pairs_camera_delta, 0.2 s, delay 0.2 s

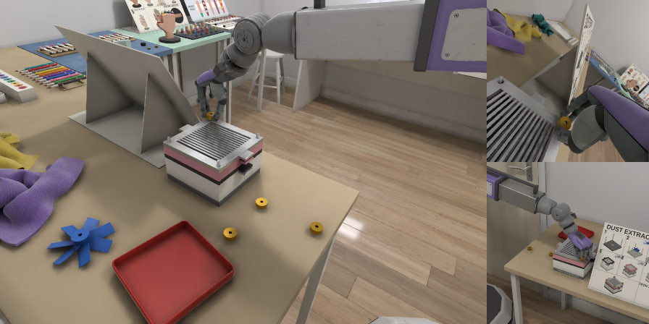R -80 -121 743, -3 81 58, -78 -38 49, 16, tips 16 31 121, 24 62 123, 5 63 123, -8 29 69, -17 30 59. Base. Camera 1216, 5 -81 -58

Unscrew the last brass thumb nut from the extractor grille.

position x=+0 y=-1 z=+0 rotation rx=+0.5 ry=-7.1 rz=-3.9 grip=-15 thumb thumb_x=-1 thumb_y=+16 thumb_z=-6 index index_x=-2 index_y=-8 index_z=-2 middle middle_x=+0 middle_y=-10 middle_z=-4 ring ring_x=+0 ring_y=+0 ring_z=-5 little little_x=+0 little_y=+1 little_z=-1 | base forward=+0 left=+0 turn_left=+0.0
